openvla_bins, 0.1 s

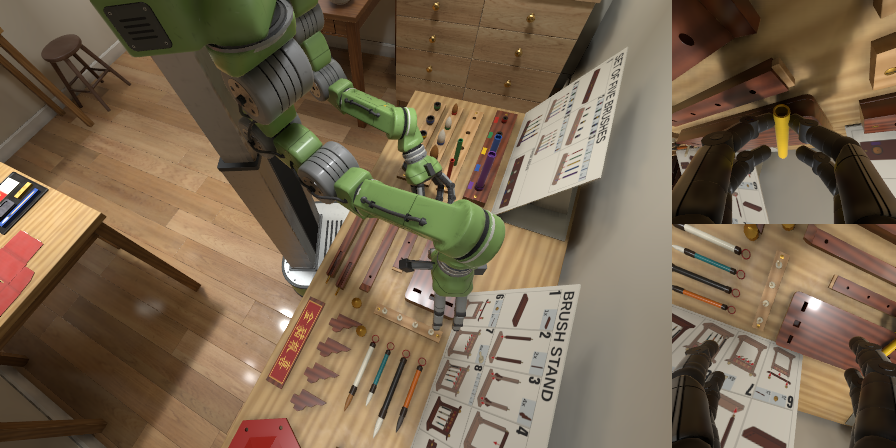R 219 132 683, 15 47 87, 7 -88 47, 126, tips 18 -74 147, 18 74 147, -18 74 147, -18 -74 147. L 285 -47 928, 47 83 28, 84 -52 14, 11, tips 18 11 149, 18 -16 149, -18 -21 146, -18 21 147. Base. Camera 866, -15 -47 -87

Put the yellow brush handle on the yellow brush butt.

128 128 128 128 128 128 255 128 128 128 128 128 128 128 128 128 128 128 128 127 126 125 128 127 128 0 128 128 128 128 128 128 128 128 128 128 128 128 128 128 128
